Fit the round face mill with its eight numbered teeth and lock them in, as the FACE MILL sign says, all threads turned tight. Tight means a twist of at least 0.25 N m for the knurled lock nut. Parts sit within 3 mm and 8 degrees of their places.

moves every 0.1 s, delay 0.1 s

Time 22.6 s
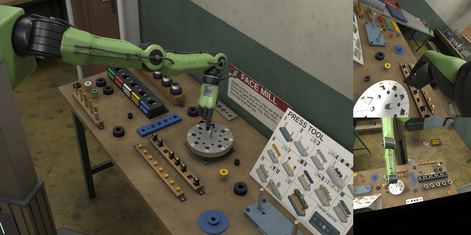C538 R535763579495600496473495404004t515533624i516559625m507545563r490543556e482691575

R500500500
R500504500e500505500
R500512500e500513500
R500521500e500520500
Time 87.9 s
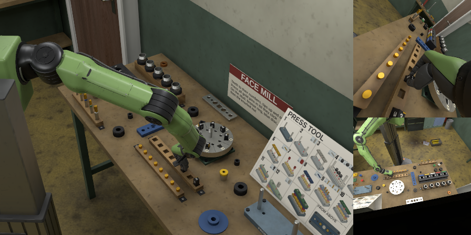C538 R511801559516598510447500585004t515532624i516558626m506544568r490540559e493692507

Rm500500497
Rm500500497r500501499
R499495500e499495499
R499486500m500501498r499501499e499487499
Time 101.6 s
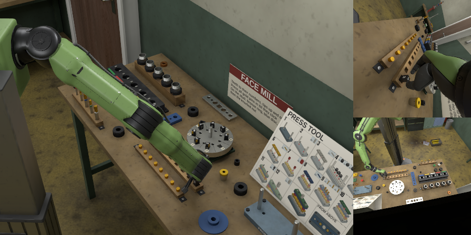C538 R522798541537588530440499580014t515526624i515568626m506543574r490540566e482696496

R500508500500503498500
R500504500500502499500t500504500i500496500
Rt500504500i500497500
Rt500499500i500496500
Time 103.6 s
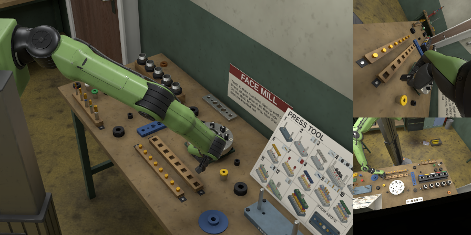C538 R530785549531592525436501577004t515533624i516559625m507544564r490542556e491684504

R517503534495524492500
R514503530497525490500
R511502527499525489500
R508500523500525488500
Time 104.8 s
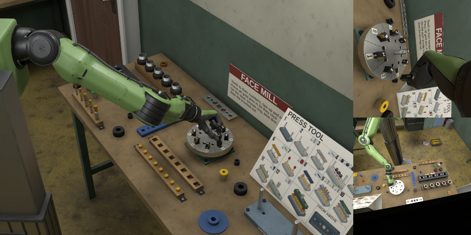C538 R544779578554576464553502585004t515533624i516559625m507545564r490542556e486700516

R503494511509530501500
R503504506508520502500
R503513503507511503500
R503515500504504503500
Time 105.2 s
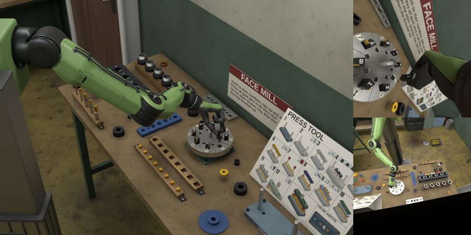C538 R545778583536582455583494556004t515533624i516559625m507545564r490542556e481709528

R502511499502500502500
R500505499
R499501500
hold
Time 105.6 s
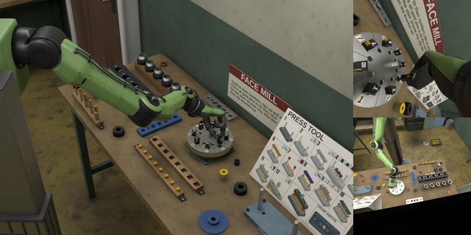C538 R546784583532585457585495553004t515533624i516559625m507545564r490542556e479712530

hold
hold
R500500500
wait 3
R500503500499497501500
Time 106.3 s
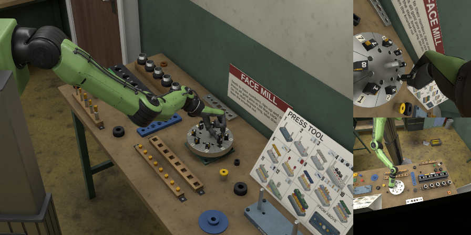C538 R546784583532585457585495553004t515533624i516559625m507545564r490542556e479712530

R500507500499495501500
R500508500500496501500
R500506499500498501500
R500504500
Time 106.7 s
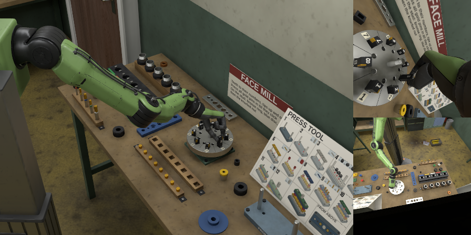C538 R546786583533585458582496557004t515533624i516559625m507545564r490542556e479712530

R500504500500500501500
R500505500
R500506500500500501500
R500504500
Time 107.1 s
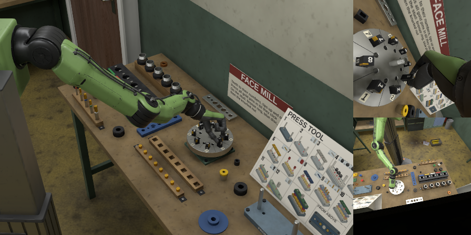C538 R546788583532585458582497558004t515533624i516559625m507545564r490542556e478713531

hold
hold
R500503500501499500500
R500506500501499501500
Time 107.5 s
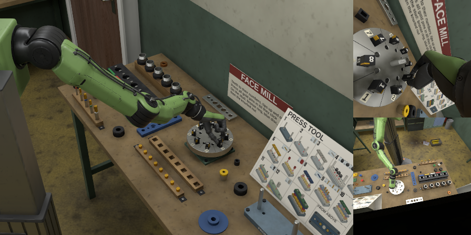C538 R546789583532585459582498558004t515533624i516559625m507545564r490542556e478714532

R500507500
R500505500500500501500t500509498i501490497m500500499
R500503500t500503499i500497499
R500501500t500499500i500501500m500500501
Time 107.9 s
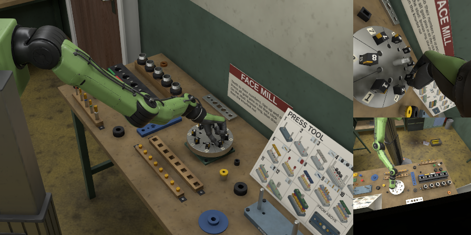C538 R547792583531586459581499558004t515533624i516560625m507545563r490542556e477715533

Rt500498500i500502500m500500501
Rt500497500i500503500
Rt500497500i500504500
R500499500m500500501r500499501
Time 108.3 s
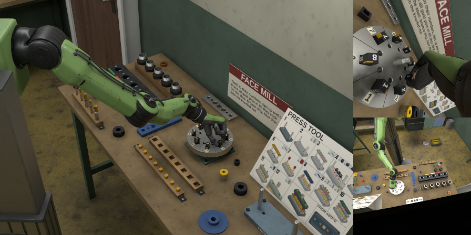C538 R547792583530586459581499558009t515530624i516563625m507545564r490542556e477715533

R500494500500500499500t500498500i499503500m500498504r500499505
R499488500499501498500t500498500m500498505r500499505
R498481497498503497500i500502500m500498505r500499506
R495479491497505496500t500501500i500501500m499501507r500499506
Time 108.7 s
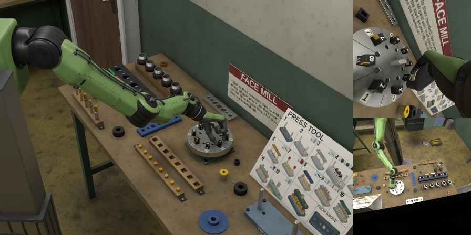C538 R546789583532585458582498557012t515527624i515567625m507542568r490541561e477714532

R485486479497507496500t501506499i501495499m499501504r500499503
R474494467497508497500t500501500i500498500m500501503r500500502
R467501461498508498500t500503499i500496499
R466504461499507499500t499497501i499501501
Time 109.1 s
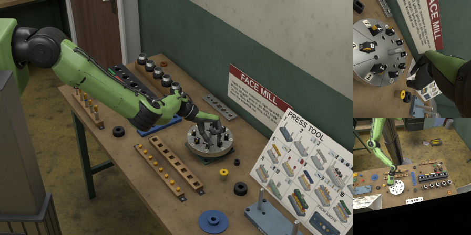C538 R541784575532582453586496550008t516531624i516565625m506543573r490540565e480710523

R465505461499507499500
R465504460500507499500
R466503460500507500500t500499500
R465503460500508500500
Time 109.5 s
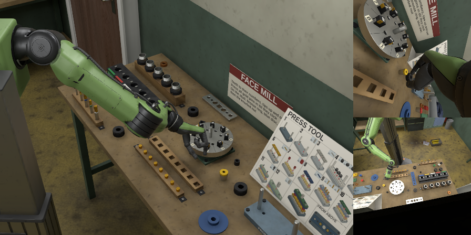C538 R524785555528581449591494541012t515528625i515566626m507543574r490540566e481705510

R466505461501509501500
R467509462502509502500
R473516467503508504500
R480523474504508505500
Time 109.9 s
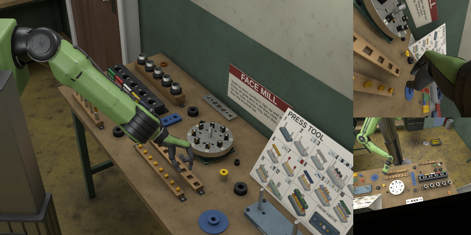C538 R510787539521583448595495529012t515528624i515566626m507543574r490540566e479702499

R488525485504506505500
R495522494502504504500
R499517500501503503500
R500513501501502502500
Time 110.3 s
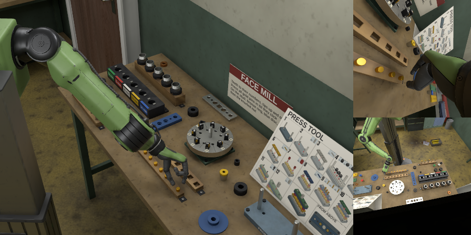C538 R506797534512586451598499522012t515528624i515566626m507543574r490540566e474706495

R500506500
hold
hold
R500504500500502500500
R501508500500504500500
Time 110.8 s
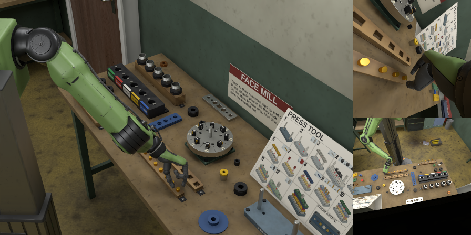C538 R506799534510587451598500520012t515528624i515566626m507543574r490540566e472708496

R501510500500505500500
R501509501500505500500t500504500i500494500
R500507500t500505500i501493500
R500505500500502500500t500505500i501493500
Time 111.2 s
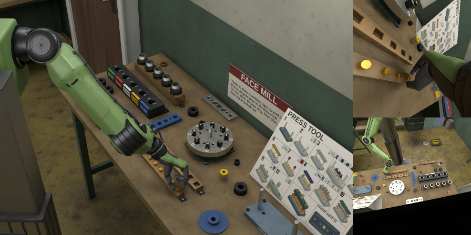C538 R506803534507587451599500515012t515528624i515566626m507543574r490540566e470712498

Rt500504500i501493500
Rt501500500i500498499
Rt501506498i501493497r500500499
Rt501512496i502488495m500500497r500500497
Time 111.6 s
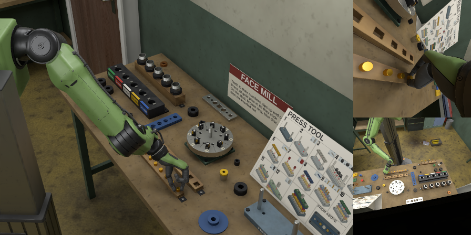C538 R506804534506587450599500512004t515532625i516558626m507543574r490540566e469713499

Rt500509497i501492497
Rt500506498i501493498m500500497r500500497
Rm500500497r500500497
Rm500500497
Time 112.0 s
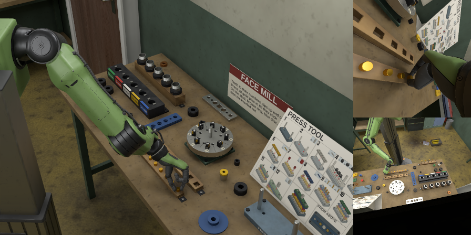C538 R506804534506587450599501512003t515533624i516558625m507543571r490540563e469713498

Rm500500497r500500497
hold
R499494500500499499500m500500497r500501498
R499487500500498498500
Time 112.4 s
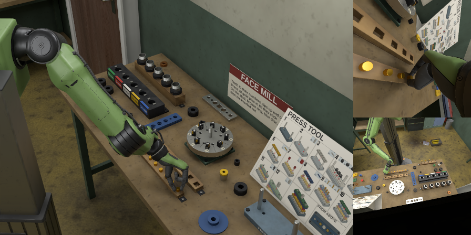C538 R506804534506587450599501512003t515533624i516557625m507544567r490541559e469713498

R500479502499496498500
R502475506498491498500m500501499r500501499
R510478516498482501500
R519483526499473503500
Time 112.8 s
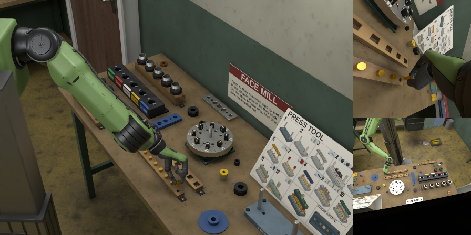C538 R507797535512586450598498519003t515533624i516557625m507544565r490542558e473708496

R524488531499468505500
R523491532499467505500t501507499
R522492532499467505500t501509498i501491497m500500499r500501499
R521492531499467506500t501511497i502490496m500500498
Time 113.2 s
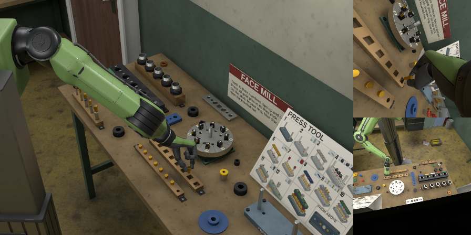C538 R517791549528586458577505563003t515533624i516557625m507545565r490542557e483696499

R520492531499466506500t501512496i502488496
R518492531499467506500t501513496i502487495
R519492529500469506500t501515495i502485494
R519492526501470506500t501514495
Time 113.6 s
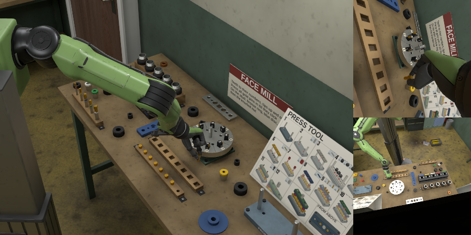C538 R526787562538588473538512592002t515534624i516557625m507545563r490543556e491684507

R517489524502470506500r500500499
R514486523502470505500
R512483521503471504500
R511480519504472503500
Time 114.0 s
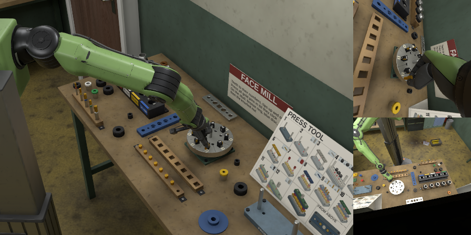C538 R533782573539592492495511599002t515534624i516557625m507545563r490543556e495677514

R511476517505472502500
R509473515506472500500
R507473514507474498500
R505475512507476497500
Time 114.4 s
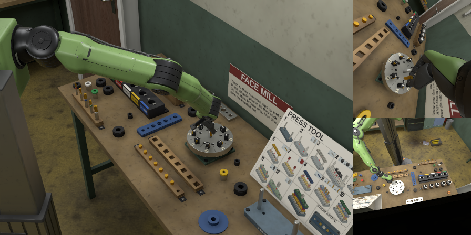C538 R538772580537592514455504589002t515534624i516557625m507545563r490543556e497674519

R504482509506483496500
R503490507504489496500
R501496505503495497500t501509498i502490497
Rt501505499i501494498
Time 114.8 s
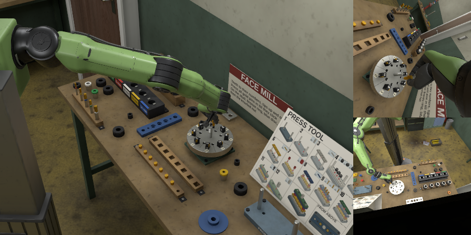C538 R539766585537588530436501577002t515533624i516557625m507545563r490543556e497673521

Rr500500501
Rm500500501
Rt500507498
R500504499e500504500
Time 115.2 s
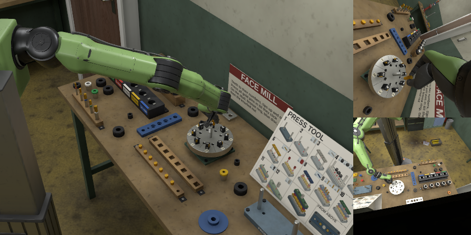C538 R540766585537588530436500577003t515533624i516557625m507545564r490543556e497674521

R500512499e500512500
R500520500e500519499
R500526501e500524499
R500529501e499526498
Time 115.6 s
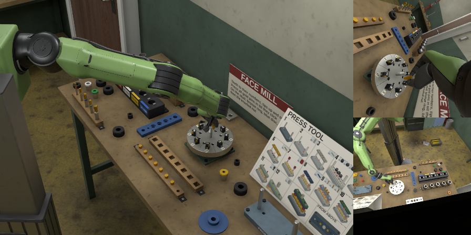C538 R539772585538588530436501577003t515533624i516558625m507545564r490543556e497678521

R501527501e499525498
R501524501e500523500
R501521501e501521501
R501515501e501516503
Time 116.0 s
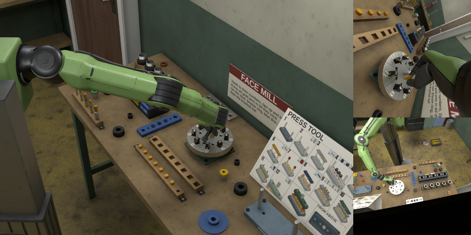C538 R539781585538587530437501578003t515533624i516558625m507545564r490543556e497689520

hold
hold
hold
hold
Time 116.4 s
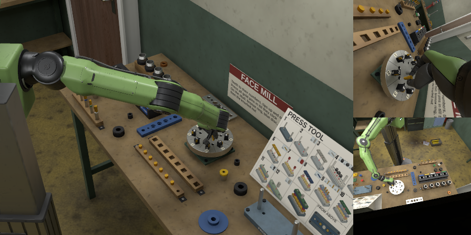C538 R540785585537588530436501577003t515533624i516558625m507545564r490543556e497693521

hold
R499504500500503501500
R499508500500507501500
R499509499501508501500
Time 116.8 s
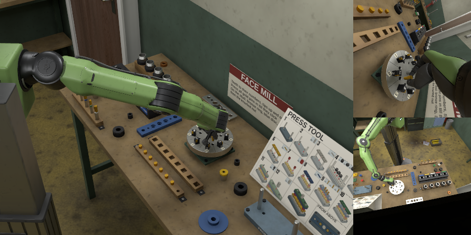C538 R539786585538588529439500579003t515533624i516558625m507545564r490543556e497694520

R499508499501508501500
R499507500501506501500
R499505501500504500500
R500505500500504499500
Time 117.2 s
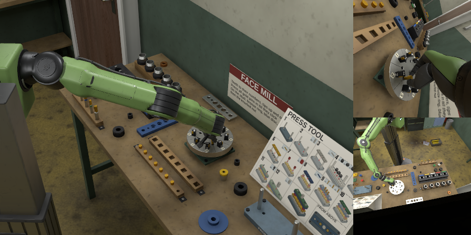C538 R539789584539588526447498585003t515533624i516558625m507545564r490543556e496697518

R500505500500504500500
R499504500501503500500
R499502500
hold
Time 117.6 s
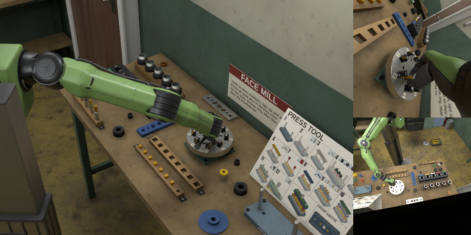C538 R539791585541588525451498587003t515533624i516558625m507545564r490543556e496698518

R500501500i501493498r500499501
R500501500500501500500t502509497i502491497
Rt502510497i502489497m500500499r500500499
Rt502511497i502488496
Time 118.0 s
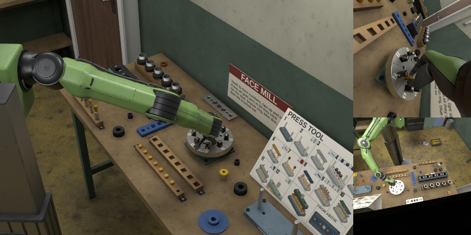C538 R539791585541588525452498588003t515534624i516558625m507545564r490542557e495699517

Rt502515495i502483493
R500503499500502499500t504525490i505474488
R499506498501503499500i505475488
R499507498501504499500t503521492i504478490
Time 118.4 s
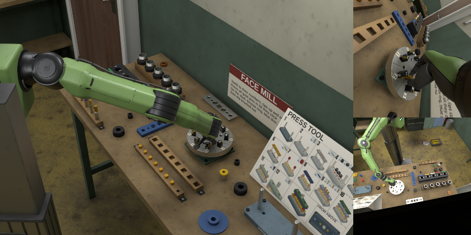C538 R539792585542587524453498588002t515534623i516557625m507545563r490543556e495699517

R500506498501503500500t504524491i505476489
R501505498t505526489i505473487
R501505498500501500500t506528488i506471485
R501504498
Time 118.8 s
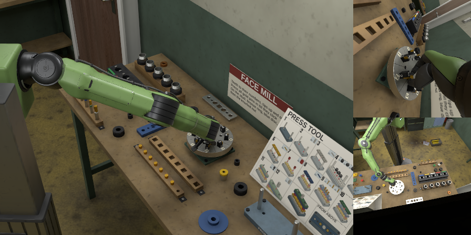C538 R539793584543587524456497590001t513535623i516557625m507545563r490543556e494701516

hold
hold
R500502498t503514495i503485494
R500501499500500500500t500499500i500499500
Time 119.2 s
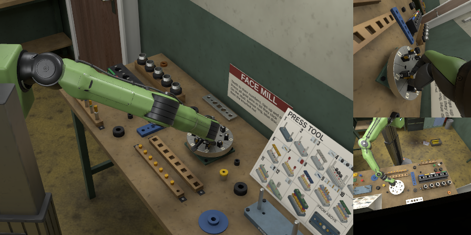C538 R539793585543587524456497590001t513535623i516557625m507545563r490543556e494701516

Rt500498500i500501500
Rt500498500i499502500
Rt500497500i499503500
R500499500i500503500
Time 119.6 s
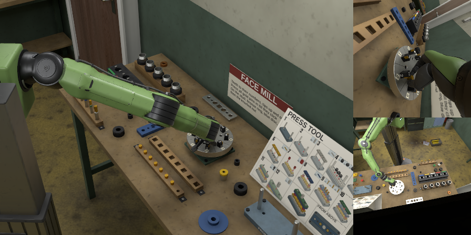C538 R539794585543587524456497590005t513532623i516559626m507545563r490543556e494701516

R500493500498498503500t500499500
R499486502497496506500i500502500m500500501
R493482508498495509500t501500501m500498504r500498505
R484482515499496512500t501498501i499503500m500499507r500499505
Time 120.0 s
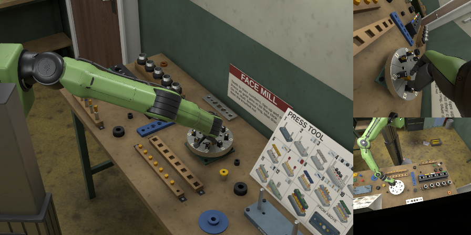C538 R539791585539589523454497589008t513530623i516562626m507545563r490543556e496698518

R473483523501497514500t501498501m499500505r500499505
R464485528501498515500t501498500i500502500m499500503r500499505
R458486530500499516500m500500502r500499505
R455488528499500516500m500500502
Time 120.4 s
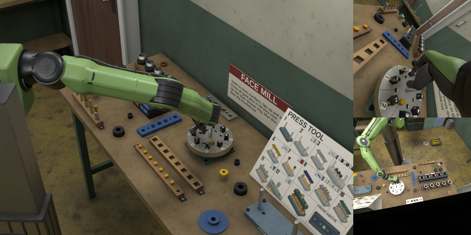C538 R526783595518595525451486586011t514528624i515565626m506543570r490541563e498692523

R453492525498503516500m500500502
R452496521496507514500m500500502
R458506512493513509500m500500502
R466514503492518504500m500500502
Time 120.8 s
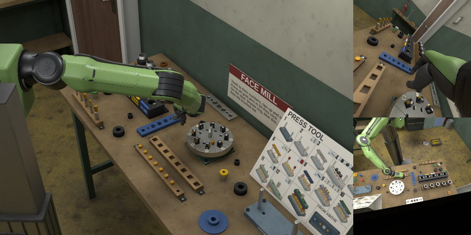C538 R506781605499598520461481590011t515528624i515566626m506543572r490540566e499688527

R481521493492521499500
R495523484493521494500
R505523477492521490500
R510521471492522488500
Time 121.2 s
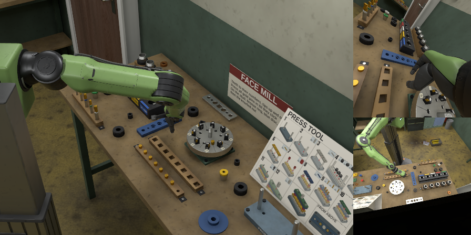C538 R499790600507599508490493599011t515528624i515566626m506543574r490540566e498689525

R513519465492523486500
R515516457491523485500
R514511452490523485500
R513507449491524485500
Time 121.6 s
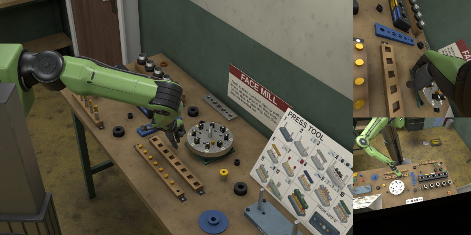C538 R506797584526596490523504597011t515528624i515566626m506543574r490540566e497693519

R509503448491524486500
R505500446492524487500
R500496446493525488500
R494494447495526489500
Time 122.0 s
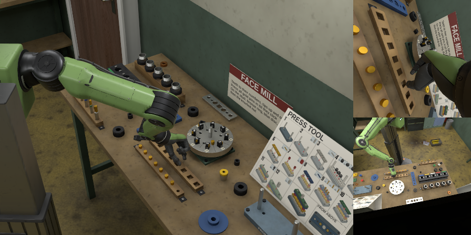C538 R509798561536588468556507582011t515528624i515566626m506543574r490540566e495697511

R485491453500528491500
R479492462505528494500
R481499477505521497500
R489507491504513500500
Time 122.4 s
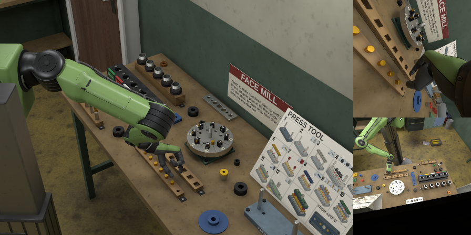C538 R502795543530585457584498555011t515528624i515566626m506543574r490540566e491701502

R495511498502506502500
R499511500500502502500
R500507501
hold
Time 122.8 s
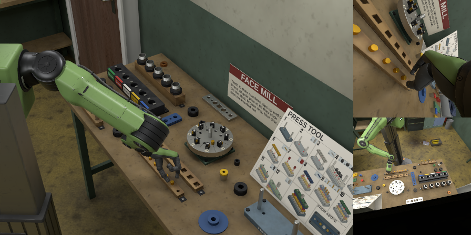C538 R500799542524586456588499547011t515528624i515566626m506543574r490540566e486708497

hold
hold
R500504501500502500500
R501508501500504500500
R501510501500505500500
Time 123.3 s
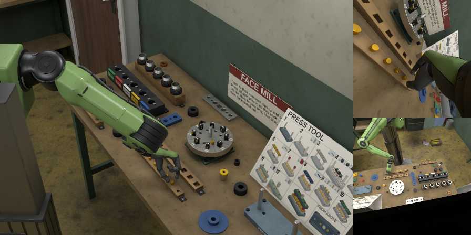C538 R500799542524586456588500547011t515528624i515566626m506543574r490540566e485710497

R500509501500505500500t500504500i500495500
R500507500500504500500i500494500
R500505500501503500500t500504500i500494500
R500503500t500504500i500494500
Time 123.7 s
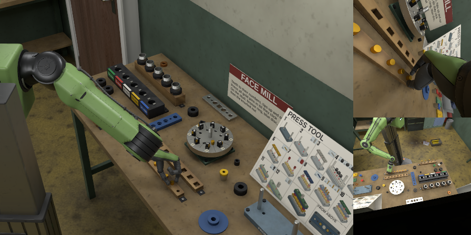C538 R500804542520586454591500541008t515530624i515563626m506543574r490540566e481717496

R500501500500500500500t500504500i501494500
Rt501500500i501495499
Rt501505498i502492497
Rt501512496i502487495m500500497r500500497
